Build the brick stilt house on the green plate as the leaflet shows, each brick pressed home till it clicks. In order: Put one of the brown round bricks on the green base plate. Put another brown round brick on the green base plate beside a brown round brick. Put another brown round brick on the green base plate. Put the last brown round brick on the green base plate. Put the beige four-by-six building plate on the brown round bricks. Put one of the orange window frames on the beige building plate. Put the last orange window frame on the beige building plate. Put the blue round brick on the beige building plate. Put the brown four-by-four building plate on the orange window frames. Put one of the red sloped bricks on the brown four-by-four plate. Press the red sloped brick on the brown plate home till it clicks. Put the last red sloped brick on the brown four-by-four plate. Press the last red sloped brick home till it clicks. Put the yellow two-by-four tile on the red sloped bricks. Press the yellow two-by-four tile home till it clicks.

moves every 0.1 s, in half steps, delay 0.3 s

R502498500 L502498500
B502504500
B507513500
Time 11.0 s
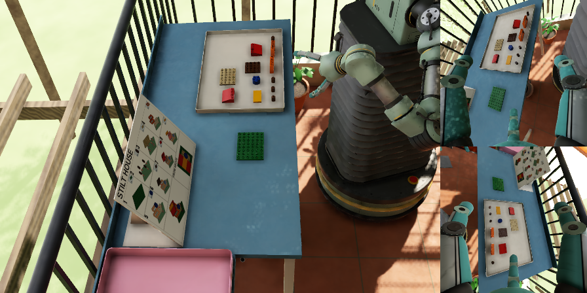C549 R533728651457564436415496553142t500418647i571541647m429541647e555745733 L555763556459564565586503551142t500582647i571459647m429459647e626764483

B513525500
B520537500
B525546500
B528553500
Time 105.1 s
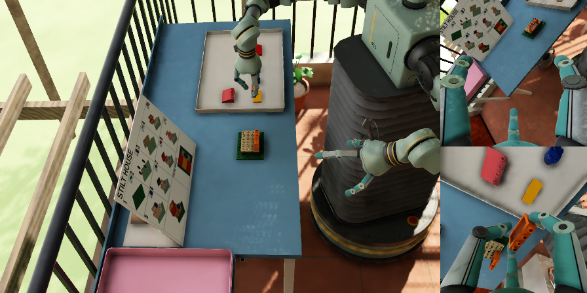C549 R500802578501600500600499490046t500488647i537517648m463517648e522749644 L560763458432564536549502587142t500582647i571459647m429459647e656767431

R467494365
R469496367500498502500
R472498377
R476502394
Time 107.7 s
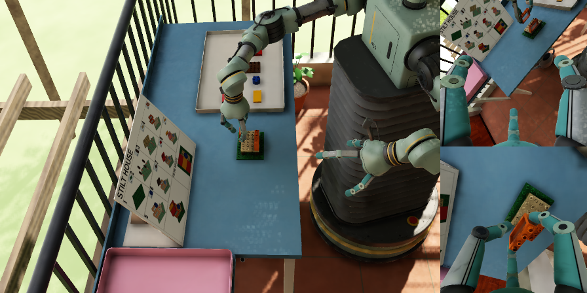C549 R489806534501600500600499492046t500488647i537517648m463517648e522747597 L560763458432564536549502587142t500582647i571459647m429459647e656767431

R502538502
R502528502
R502518502
hold
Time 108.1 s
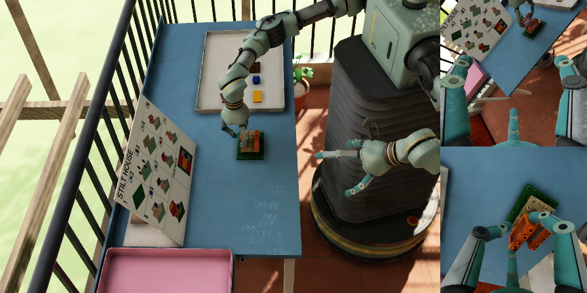C549 R489814534502600500600498492046t500488647i537517648m463517648e523752596 L560763458432564536549502587142t500582647i571459647m429459647e656767431

hold
hold
R501502504
R501506504
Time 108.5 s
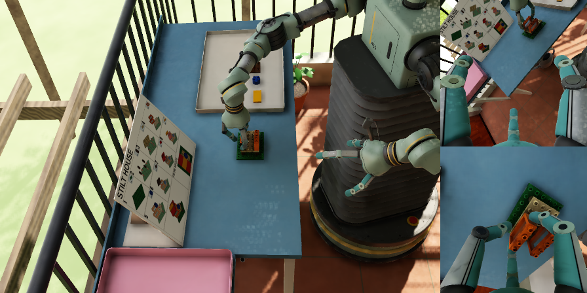C549 R489817534502600500600498492046t500488647i537517648m463517648e523754595 L560763458432564536549502587142t500582647i571459647m429459647e656767431

R501510504
R501512504
R502516502e507518491
R501518504
hold
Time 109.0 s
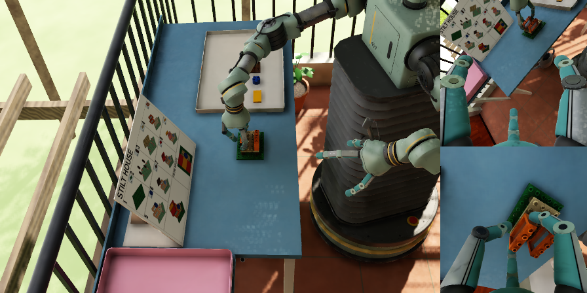C549 R489817534502600500600498492046t500488647i537517648m463517648e523754595 L560763458432564536549502587142t500582647i571459647m429459647e656767431

hold
R501506504
R501502504
R502500502
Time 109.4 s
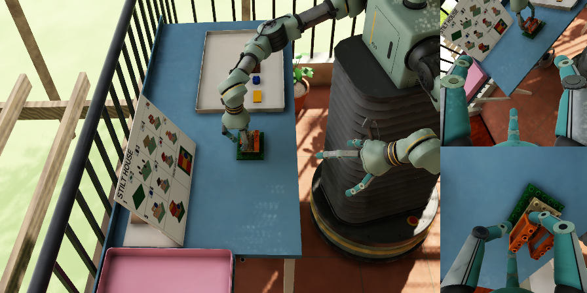C549 R489818534502600500600498492046t500488647i537517647m463517648e524756595 L560763458432564536549502587142t500582647i571459647m429459647e656767431

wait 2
Ri509505500m492505500
Ri517510499m483510499
Ri519511499m481511499
Ri513509499m487509499
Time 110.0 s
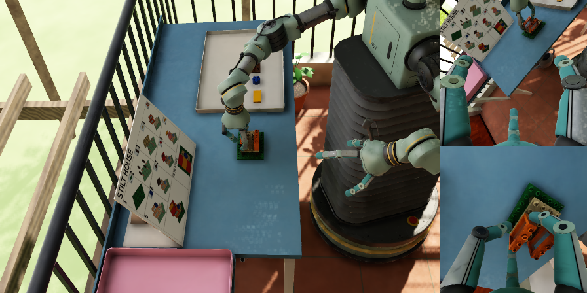C549 R489818534502600500600498492046t500488647i537517648m463517648e524755595 L560763458432564536549502587142t500582647i571459647m429459647e656767431

Ri499502499m501502499
Ri493499500m507499500
R501496504i492498500m508498500
Ri495499500
